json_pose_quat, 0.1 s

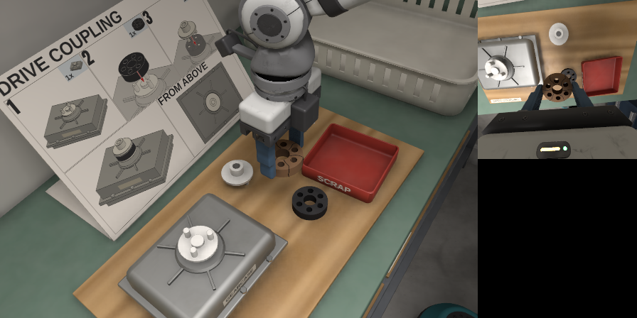R 498 173 995, 0 0 -100, 1 -100 0, 57. Camera 253 501 1442, 48 -47 -74, -77 -63 -9
{"arm": {"position": [0.498, 0.173, 0.995], "rotation": [0.001, -1.000, -0.004, -0.001], "gripper": 0.057}}

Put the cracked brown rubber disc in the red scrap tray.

{"arm": {"position": [0.485, 0.118, 0.993], "rotation": [-0.001, -1.000, -0.004, -0.001], "gripper": 0.054}}
